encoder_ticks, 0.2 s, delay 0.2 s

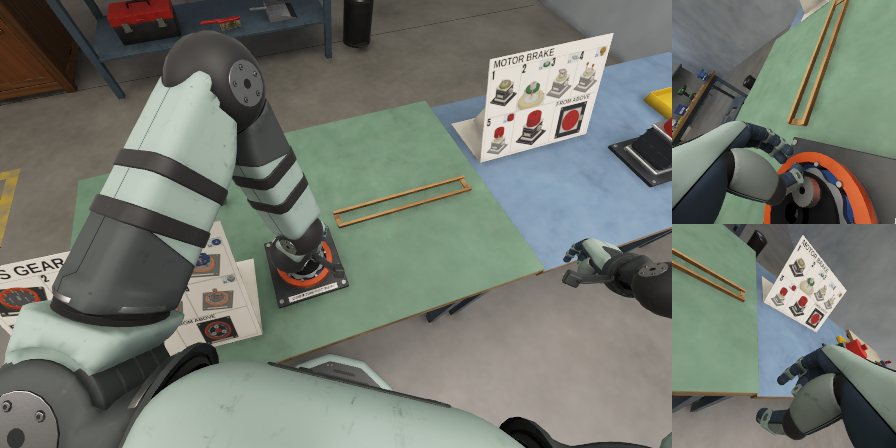R joints 148 31 -26 128 -10 24 -33, 422 -382 172, 1 0 -100, 98 -18 1, 20, tips 12 16 104, 13 62 105, 5 36 62, -8 34 55. L joints 115 -4 25 128 37 46 27, 410 119 79, 1 0 -100, -100 0 -1, 17, tips 19 -34 100, 20 -64 105, 6 -64 106, -8 -34 55. Torso joints 801. Base. Head 12 60. Camera 122 13 717, 48 10 -87, 21 -98 0
3732,2405,1755,3510,1934,2320,1675,20,12,16,104,13,62,105,5,36,62,-8,34,55,3353,2005,2327,3507,2469,2575,2350,17,19,-34,100,20,-64,105,6,-64,106,-8,-34,55,801,0,0,2048,2184,2731

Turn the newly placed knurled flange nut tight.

3733,2402,1756,3513,1936,2322,1678,21,13,16,104,13,61,105,5,36,62,-8,34,55,3347,2004,2326,3513,2469,2578,2355,58,16,8,103,20,-64,105,6,-64,106,-8,-34,55,801,0,0,2048,2183,2731
